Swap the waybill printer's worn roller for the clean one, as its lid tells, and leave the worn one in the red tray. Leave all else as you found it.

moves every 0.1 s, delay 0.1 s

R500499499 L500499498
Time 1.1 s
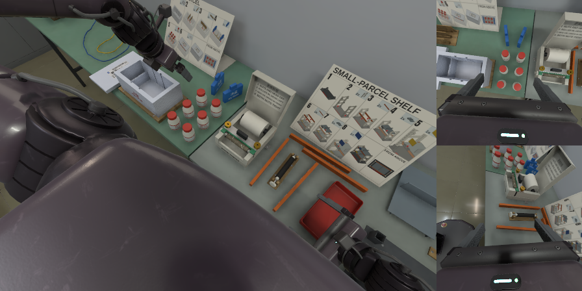C561 R564640279467563571565461565110e617557173 L470607385523588541579507439110e402518308

B502505506
B506516520
L498501501 B511530537
B515540549
B516543552
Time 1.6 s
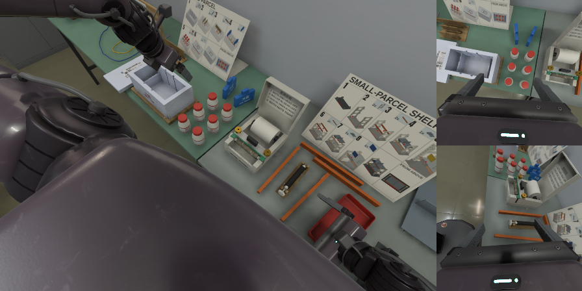C560 R563640281467562571565461565110e615557172 L469606386523588541579508439110e403518311

B514539547
B510528534
B505512516
hold
hold
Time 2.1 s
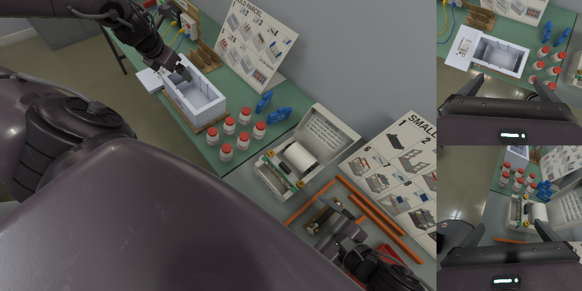C561 R565640277467564570565461565110e619556168 L470608382524589540579506439110e405517304

hold
hold
hold
hold
hold
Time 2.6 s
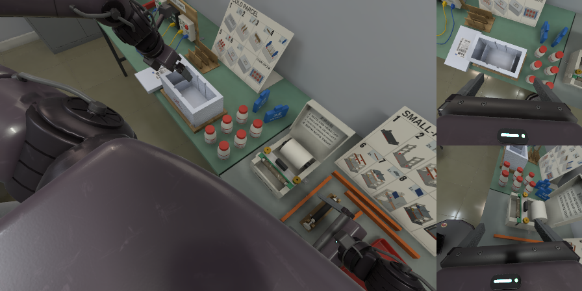C561 R564640280467563570565461565110e617557173 L470607385523588540579507439110e402518308

hold
hold
R502500498500501500500 L507502495502509504497
R504500499499502501496 L514508493502517509490
R507501499498504502500 L525515488501520511500
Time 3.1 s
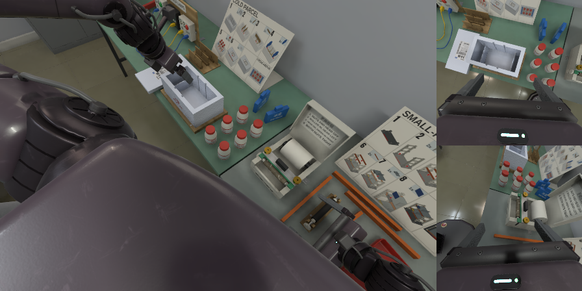C561 R564640280468563571566461565110e617557174 L471608384523589540572512432110e403518310

R510502498497506502491 L535519483500520511482
R514503495496507503500 L540521479499520511500
R518503493495509504493 L541521477499521511492
R521504493494512505500 L540521478498521511500
R522504493494513505494 L539521479498520510492e535576532
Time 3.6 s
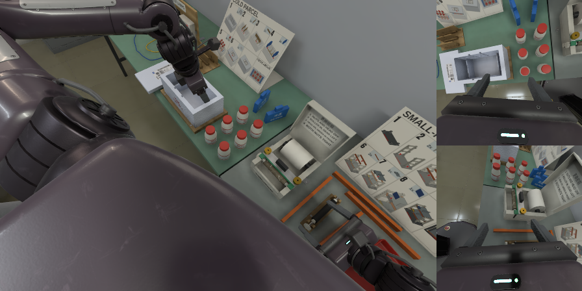C561 R572642277474567570577471557095e616555170 L492619373518594530536523409084e409537327

R521503495496511505500 L536520480498518508500e538550525
R518503495496510504500 L534516482498517507500e538523523
R518503494496510504494 L533517481497517507492e538508522
R521504493496512504500 L536518481498519507500e543503522
R523504493496513505493 L539520479497521507492e548505520
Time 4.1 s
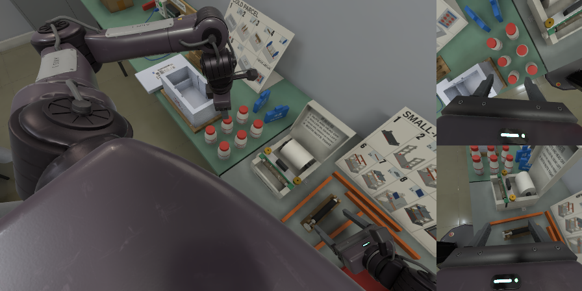C561 R583644275483571568590483541083e614554166 L512631363512597520498521402068e429561341

R523504494496514505500 L541521478496522507500e551505517
R523503494497514505494 L541522478496522507492e553500514
R523503493497514504500 L540522478496522506500e554494511
R522504493497514504495 L540521478496522505492e555490507
R519503494498513504500 L540520478495522505500e557490502
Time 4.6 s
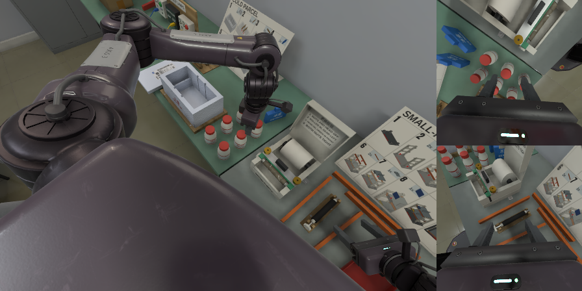C561 R596646271494575566599494516065e612552163 L535643352505599509455511411045e457560350

R517503495498511504497 L538522480495522504494e556492497
R514502496499509503500 L532526483496522503500e546500493
R509501497500506501500 L523527488497522502500
R505500498499504501500 L511523493498522501500
R502499499 L502516497499518500500
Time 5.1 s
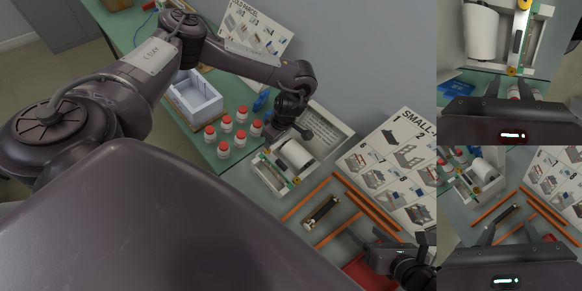C561 R604648269501576565600500498062e611552162 L552657343499600501422500438038e483559348

R499499500500501500500 L498507499499509499500
L498501500500502499500
hold
L499499500500500500500
hold
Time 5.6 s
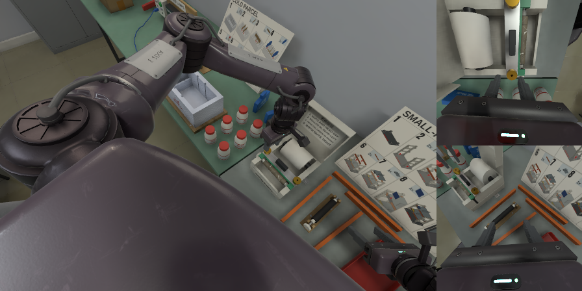C561 R605648269502576565600501497062e611552162 L553660343500600500414500448038e486560347

hold
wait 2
R497499500 L497499500
R497498500 L497498500
hold
hold
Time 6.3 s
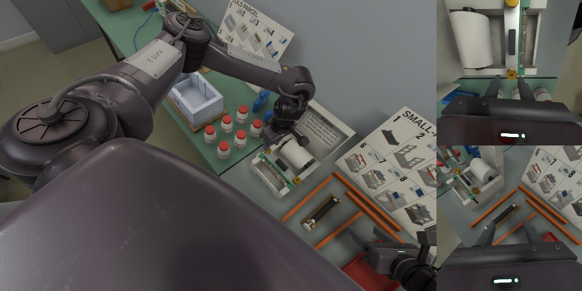C561 R604648269502576565600501497062e611552162 L552660343500600500414500448038e485560348

L498501499500501500500
L497505498500505500500
L496509498500509500500
L495514498500510500500
L496518498500509499500
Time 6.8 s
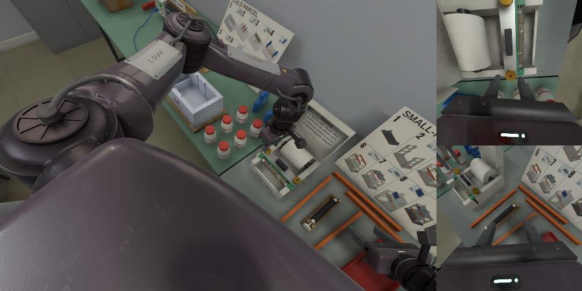C561 R605648269502576565600501497062e611552162 L552662342500600500411500455038e485561347

L497516499500506500500
L498511499500502500462
L499505499
hold
hold
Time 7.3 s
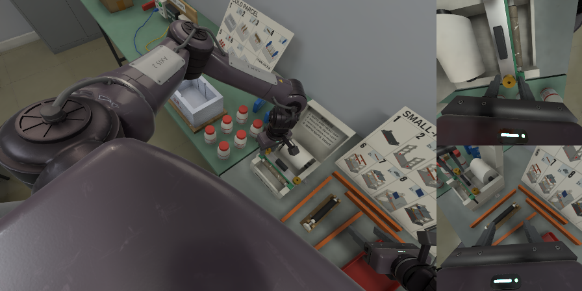C561 R605648269502576565600501497062e611552162 L551669342500600500407500463038e486564346

hold
hold
hold
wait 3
L498499500500496500500
L498499500500475500500
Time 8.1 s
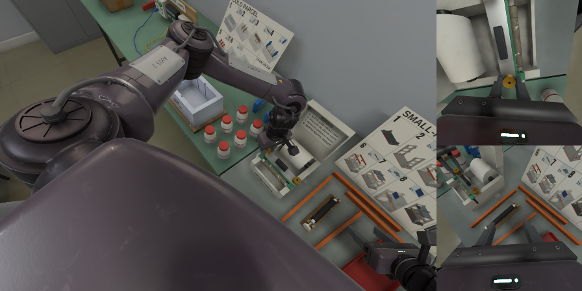C561 R604648269502576565600501497062e611552162 L551669342500600500407500462026e486564346

L498499500500453500500
L498499500500444500500
L498499500500443500500
L498499500500442500500
L498499499500442499500
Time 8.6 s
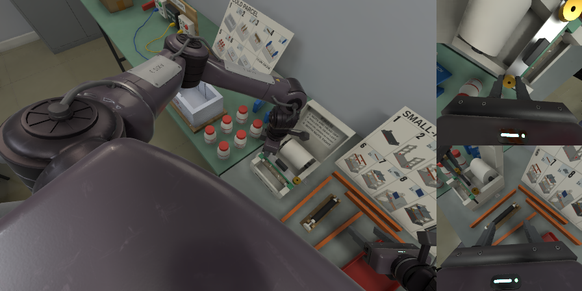C561 R604648269502576565600501497062e611552161 L551669342500600500463500407026e484569345

L498499499500442499500
L498499499500442500500
L498499499500442500500
L498499499500443500500
L498499499500443500500e501505497
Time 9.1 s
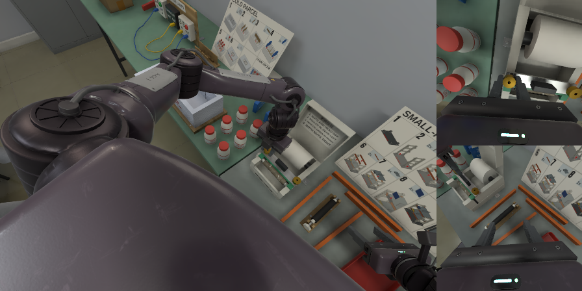C561 R604648269502576565600501497062e611552161 L551669342500600501576500435026e481576343

L498499499500442500500e502502498
L498499499500442500500e502500499
L498499499500442499500e502500500
L498499499500442499500e502499500
L498499499500443500500e502501499
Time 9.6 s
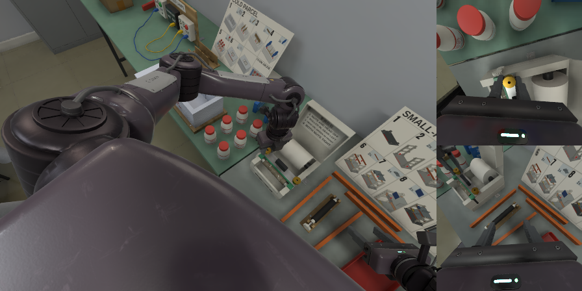C561 R604648269502576565600501497062e611552161 L551669342500600500596500529026e480578343

L499499499500443500500e503499500
L499499499500442500500e502501499
L499499499500442500500e502500499
L499499499500442500500e502498500
L499499499500442500500e502499500
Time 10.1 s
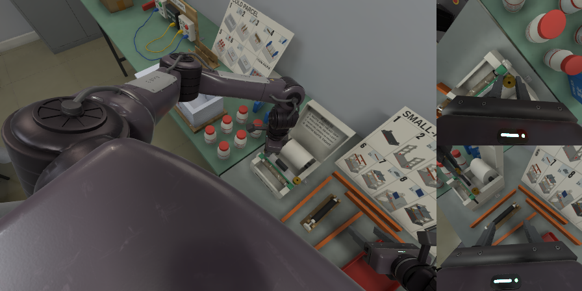C561 R605648269502576565600501497062e611552162 L551669342500600500517500599026e480578342

L499499499500442500500e502498500
L499499500500442500500
L499499500500446500512
L499499500500467500500e500504498
L498499500500489500500
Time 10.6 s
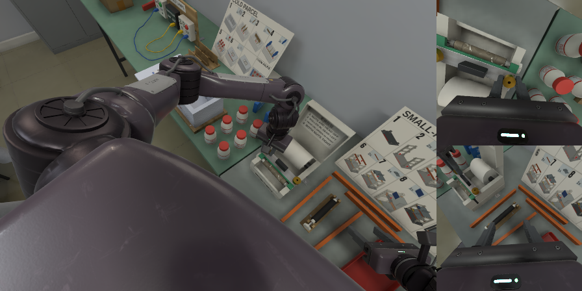C561 R605648269502576565600501497062e611552162 L551669342500600500420500560026e480580342

hold
hold
hold
L499499499500525499500
L499499499500550499500
L499499500500557500500
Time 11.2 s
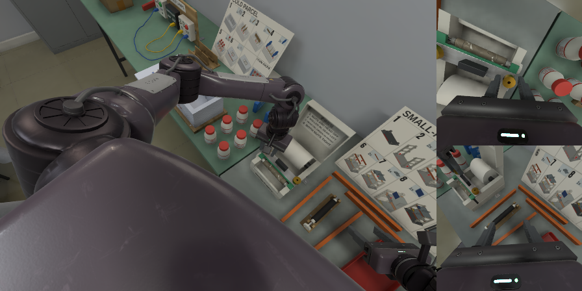C561 R605648269502576565600501497062e611552162 L551669342500600500424500565038e480579342

L499499500501557500500e507487504
L499500500500558500500
L499500500500558500500
L498499499500558500500
L498499500500558500500e507486503
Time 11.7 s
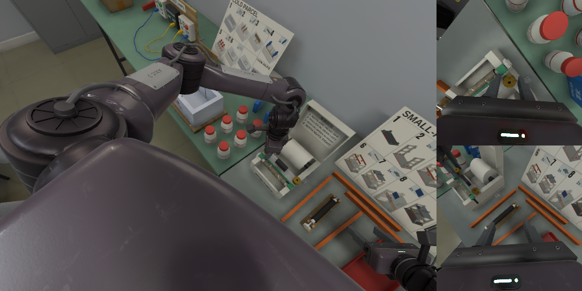C561 R605648269502576565600501497062e611552162 L551669342500600500524500597038e482573345

L498499500500558500500
L499499500500557500500
L499500500500557500500
L499499500500558500500e507484502
L499499500500558499500
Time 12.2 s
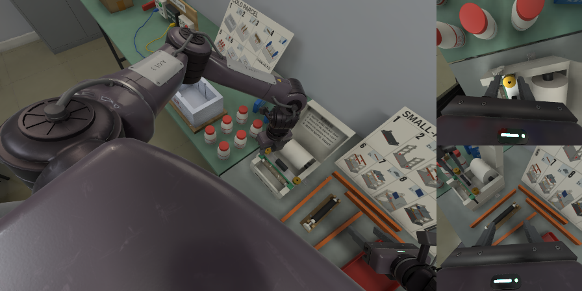C561 R605648269502576565600501497062e611552162 L551669342499600500598501521038e485566346

L499499499500558500500
L498499499500557500500
L499499500500557500500
L499499500500558500500e512484498
L499499500500558500500
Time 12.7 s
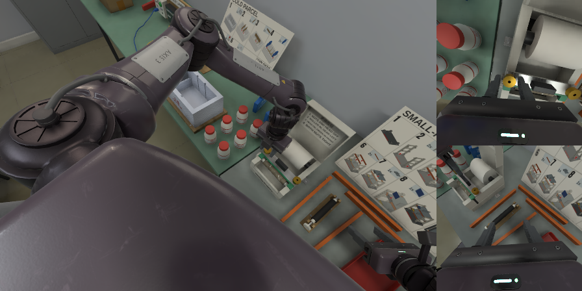C561 R605647269502576565600501497062e611552162 L551669342500600500570500429038e489557347

L498499500500558500500
L498500500500557500500
L499499500499557500500e505497498
L499499499499558500500e503501499
L498500500500558500500e501501499
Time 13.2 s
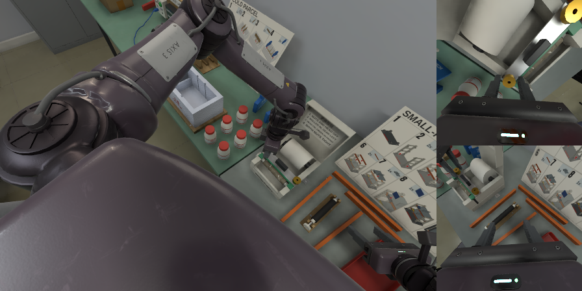C561 R605648269502576565600501497062e611552162 L551669342500600500467500406038e494550346

L498500500500554500462
L498499500500533500500
hold
hold
hold
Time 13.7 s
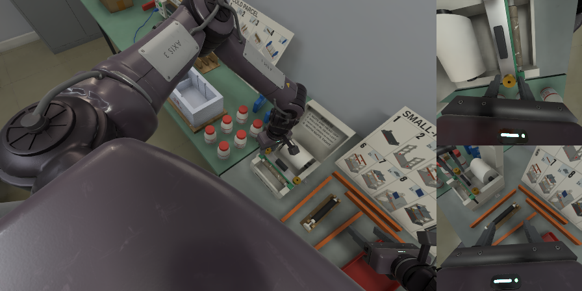C561 R604648269502576565600501497062e611552162 L551669342500600500407500463036e495548345

hold
hold
hold
L498500500500496500500
L498500499500476500500
L498500499500454499500
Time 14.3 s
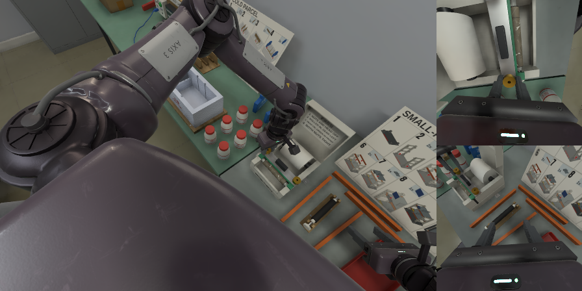C561 R604648269502576565600501497062e611552162 L551669342500600500410500456027e495549345

L498500499500444499500
L498500499500442500500
L498500499500441500500
L498500499500441500500
L498500499500442500500
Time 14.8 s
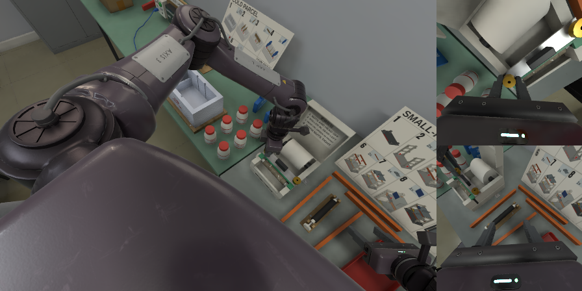C561 R604648269502576565600501497062e611552161 L551669342500600500496500400027e489557346

L498500499500442500500
L498500499500442500500e495513498
L498500499500442500500
L498500499500442500500
L498500499500442500500
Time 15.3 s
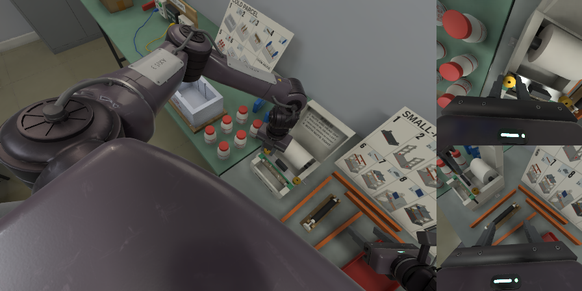C561 R604648269502576565600501497062e611552162 L551669342500600500588500452027e485565346

L498500499500442500500
L498500499500442500500
L498500499500442500500e498510497
L498500499500442500500
L498500499500442500500
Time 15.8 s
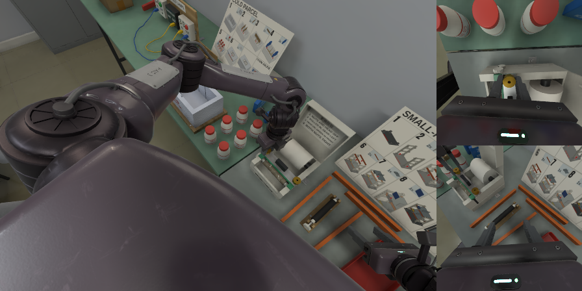C561 R604648269502576565600501497062e611552162 L551669342500600500581500558027e482572345

L498500499500442500500
L498500499500442500500
L498500499500442500500e502503498
L498500499500442500500
L498500499500442500500e503500499
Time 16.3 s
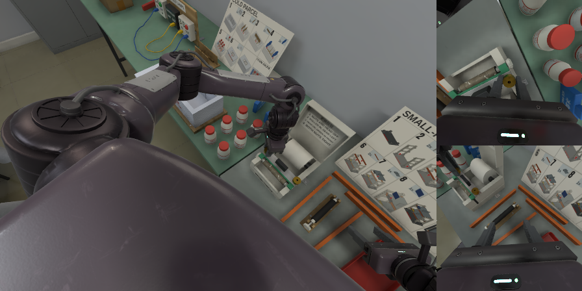C561 R604648269502576565600501497062e611552162 L551669342500600500483500599027e480577343

L498500499500443500500e503496501
L498500499500447500511e503499500
L498500499500467500500
L498500500500488500500
hold
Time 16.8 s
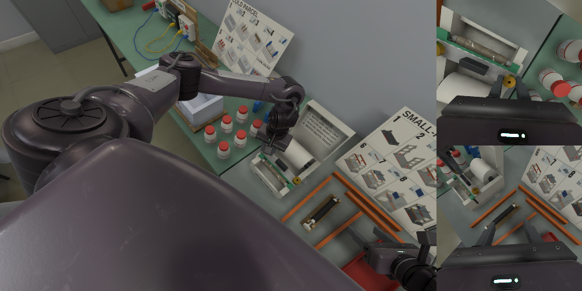C561 R604648269502576565600501497062e611552162 L551669342500600500415500552035e480578343

hold
hold
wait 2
L500499499
hold
hold
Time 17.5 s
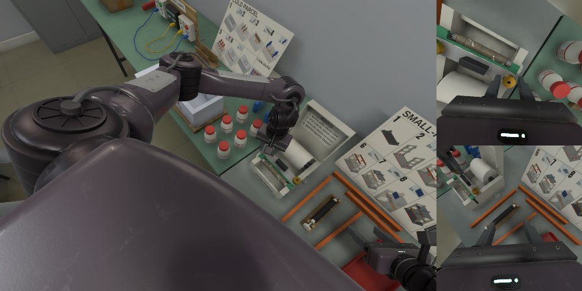C561 R605648269502576565600501497062e611552162 L551669342500600500414500552038e480578343

hold
L499499500500525500500
L499499500500550500500
L499499500500557500500e506487504
L498499500500558500500
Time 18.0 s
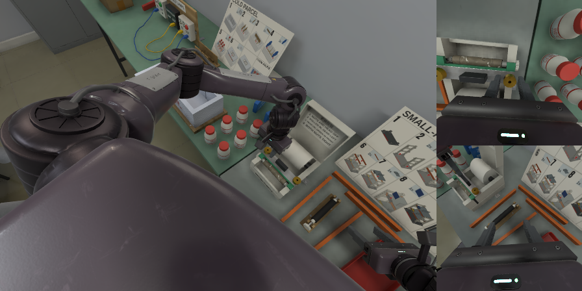C561 R605648269502576565600501497062e611552162 L551669342500600500449500586038e481576343

L499499500500558500500
L498500500500558500500e507487503
L499500499500558499500
L499499500500557499500
L498499500500557500500
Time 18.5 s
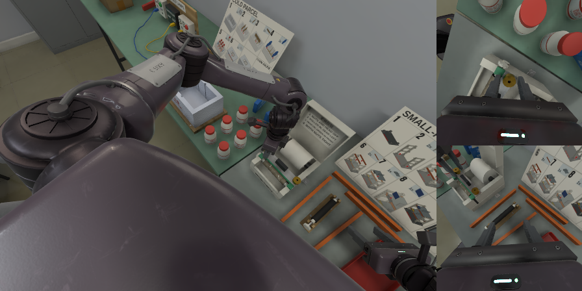C561 R605648269502576565600501497062e611552162 L551669342500600500555500584038e484569346

L499499500500558500500e510485501
L499499500500558500500
L499499499500558500500
L498499499500558500500
L498499500500558500500e511484499
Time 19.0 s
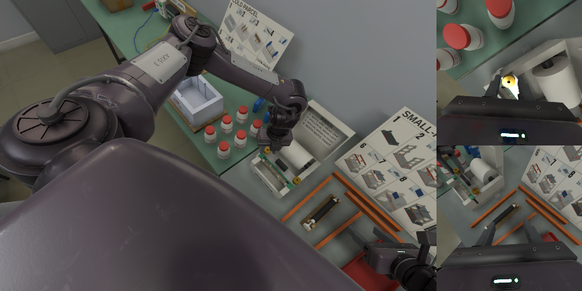C561 R605648269502576565600501497062e611552162 L551669342500600500599500487038e487561346

L499499500500557499500
L499499500500557499500
L498500500500558500500
L499499500500558500500
L499499500500558500500e508491497
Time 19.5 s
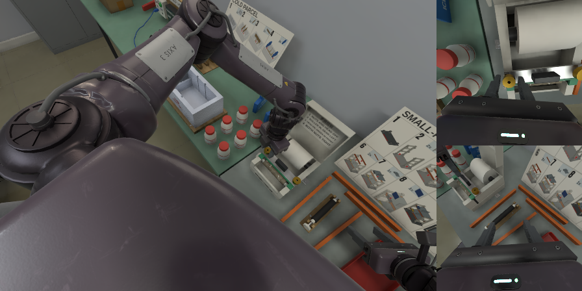C561 R605648269502576565600501497062e611552162 L551669342500600500543500409038e492553346

L499499499500558500500e504497498
L498500499500557500500e501501499
L498500500500557500500e501501499
L498500500500558500500e503500499
L499499500500554500462
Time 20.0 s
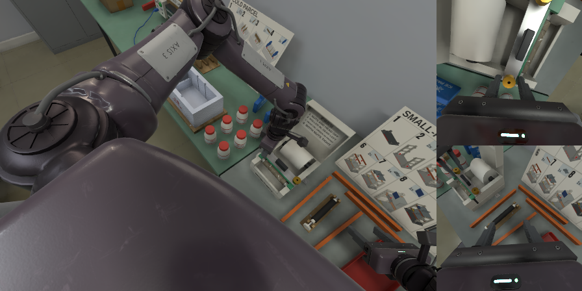C561 R604647269502576565600501497062e611551162 L551669342500600500429500429038e494550345

L499499500500533500500
L499499500500511500500
L499499500
hold
hold
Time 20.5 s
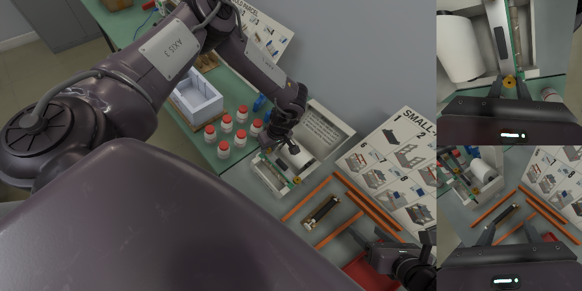C561 R604647269502576565600501497062e611551161 L551668342500600500407500463030e496547345

hold
hold
L499499500500496499500
L499499500500475499500e489517504
L499499500500453499500
L499499500500444499500
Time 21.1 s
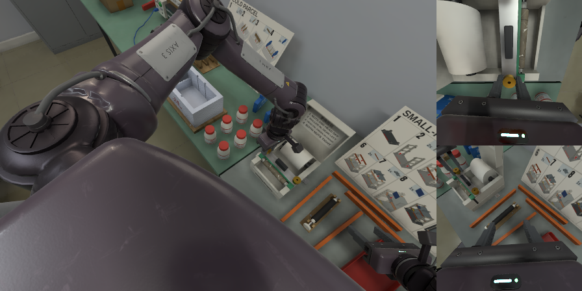C561 R604648269502576565600501497062e611552162 L551669342500600500420500440027e494551346

L499499500500442499500
L499499500500442499500
L499499500500442499500
L499499499500442500500
L498499499500443500500
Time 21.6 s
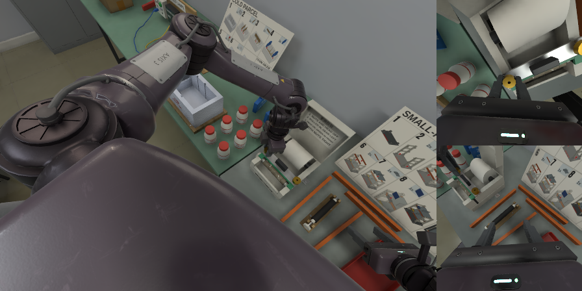C561 R604648269502576565600501497062e611552162 L551669342500600500519500402027e488560346

L499499499500443500500
L499499499500442500500e496510498
L499499499500442500500
L499499499500442500500e497508498
L499499499500443500500
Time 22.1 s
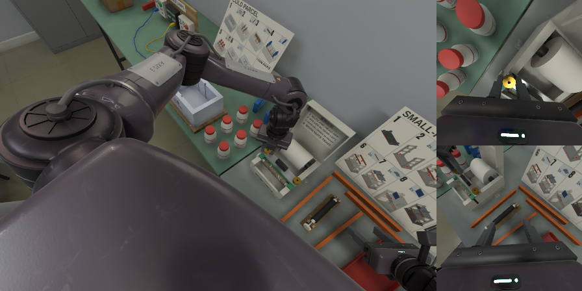C561 R605648269502576565600501497062e611552161 L551669342500600500596500474027e484568346

L499499499500443500500
L499499499500442500500
L499499499500442500500
L500499499500442500500
L500499499500442500500
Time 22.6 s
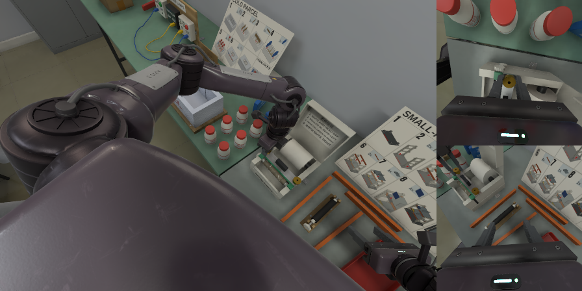C561 R605648269502576565600501497062e611552162 L551668342500600500566500575027e481574344

L500499499500442500500e501506497
L500499499500442500500e502501499
L500499499500442500500e503499499
L500499499500442500500e503498500
L500499500500442500500e502501499
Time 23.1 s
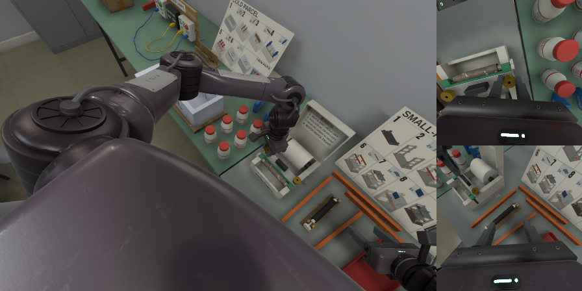C561 R605648269502576565600501497062e611552162 L551669342500600500462500592027e481577343

L500499500500446500511
L500499500500467500500
hold
hold
L500499500500500500500
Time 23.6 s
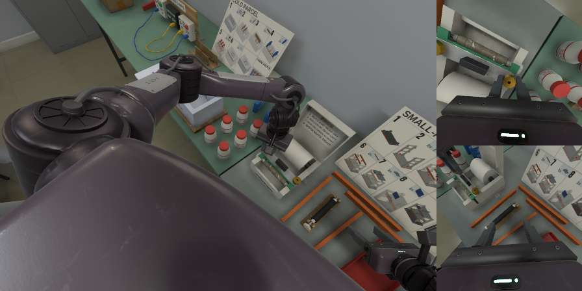C561 R605648269502576565600501497062e611552162 L551668342500600500415500552027e481579342

hold
hold
hold
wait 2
L498500500
L497500500
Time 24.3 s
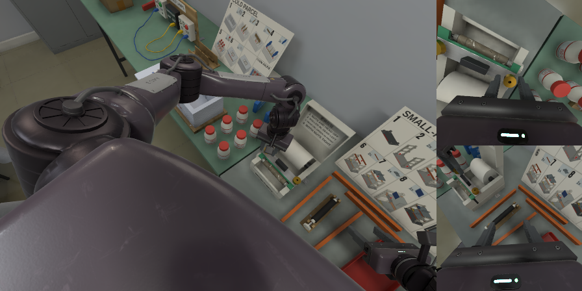C561 R605648269502576565600501497062e611552162 L551668342500600500415500552038e481579342

hold
hold
hold
L499499499500525499500
L499499499500549499500e504488505
L498499500501557500500
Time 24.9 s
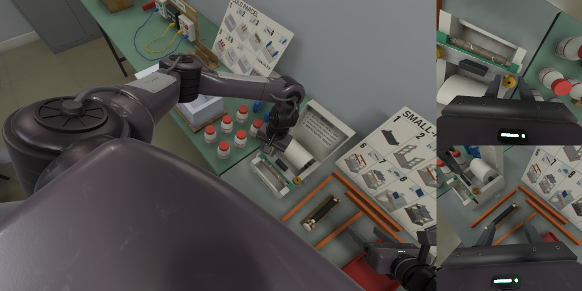C561 R605648269502576565600501497062e611552162 L551668342500600500424500565038e480578343

L499499500501558500500
L499499500500558500500
L499499500500558500500
L499499500500557500500e508486503
L499499499500557500500
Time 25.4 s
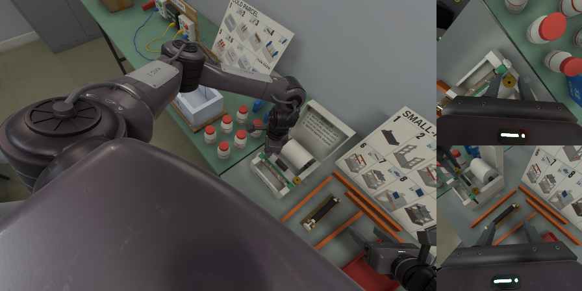C561 R605648269502576565600501497062e611552162 L551668342500600500524500597038e482572345

L499499500500558500500
L498500500500558500500
L498499500500558500500e509487501
L498499500500558500500
L499499499500557500500
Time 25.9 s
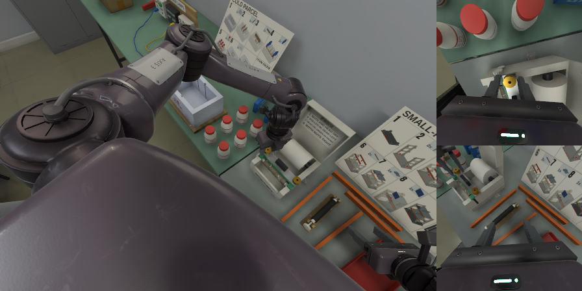C561 R605648269502576565600501497062e611552162 L551668342500600500595500532038e485564346

L499500499500557500500e509484500
L499499500500558500500
L499499500500558500500
L499499499500558499500
L498499500500557500500
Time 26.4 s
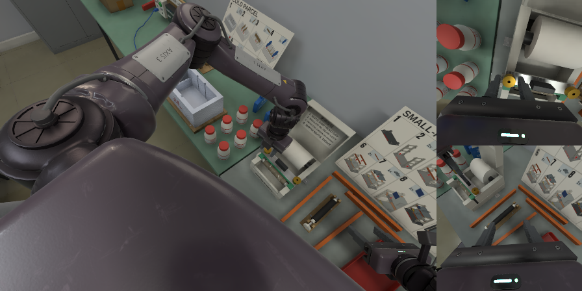C561 R605648269502576565600501497062e611552162 L551668342500600500570501428038e490556346

L498499500500557500500
L499499500500558500500e509491497
L498499500500558500500e506495498
L498500500500557500500e503500499
L499500500500557500500e504501499
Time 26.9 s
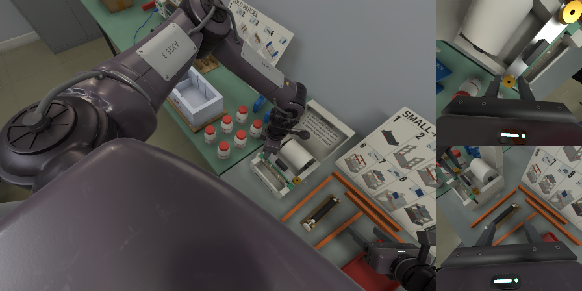C561 R605648269502576565600501497062e611552162 L551668342500600500456500410038e494550346

L499499500500554500462
L499499500500533500500
L498499500500511500500
hold
hold
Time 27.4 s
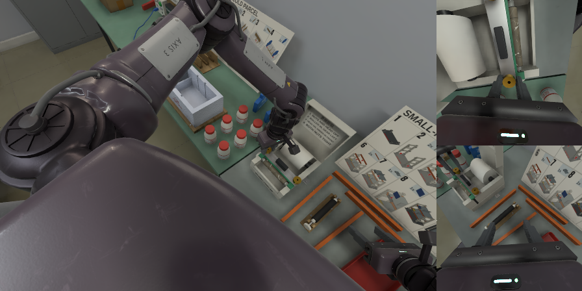C561 R605647269502576565600501497062e611551161 L551668342500600500407500463029e496547345

hold
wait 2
L498499499500496500500
L498499499500475500500e491516503
L498499500499453500500
L498499500499444499500
